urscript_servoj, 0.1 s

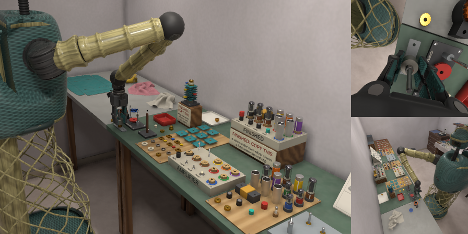R joints 111 27 43 136 76 51 17, 448 -70 49, -1 0 -100, 100 0 -1, 35. Torso joints 696. Base. Camera -321 -1737 819, 52 77 -38, 83 -55 2
servoj([1.9290, 0.4695, 0.7566, 2.3816, 1.3212, 0.8974, 0.2937])
rq_move(175)
set_torso([0.696])
set_base([0.000, 0.000, 0.0000])

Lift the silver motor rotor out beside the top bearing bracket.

servoj([1.9283, 0.4706, 0.7568, 2.3811, 1.3213, 0.8979, 0.2992])
rq_move(142)
set_base([0.000, 0.000, 0.0002])
